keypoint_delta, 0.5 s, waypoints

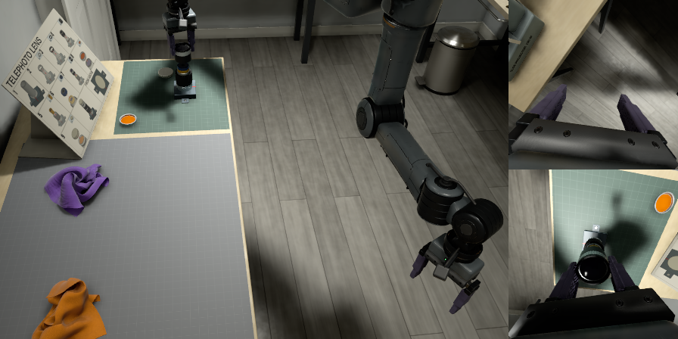R -207 832 1363, 0 100 0, -90 0 -43, 55. L 419 881 524, -8 99 -9, -59 3 81, 94. Base. Camera 1008, 3 71 70, 100 -4 0

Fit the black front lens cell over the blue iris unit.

R499519501488499502510499501 L500500500 B500500500
